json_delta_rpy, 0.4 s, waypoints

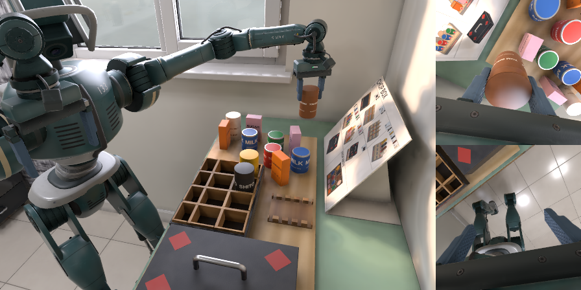R 314 -161 342, 0 0 -100, 0 -100 0, 110. L 489 581 218, 1 0 -100, -75 -66 -1, 56. Base. Camera 832 -353 638, -53 66 -53, 80 60 -5

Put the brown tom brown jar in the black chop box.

{"right": {"position": {"x": -0.1, "y": -0.2, "z": -0.3}}, "left": {"position": {"x": -3.6, "y": -159.9, "z": 7.7}, "rotation": {"roll": -0.2, "pitch": 0.1, "yaw": 0.0}, "grip": 0.41}, "base": {"forward": -0.2, "left": 0.0, "turn_left": 0.0}}
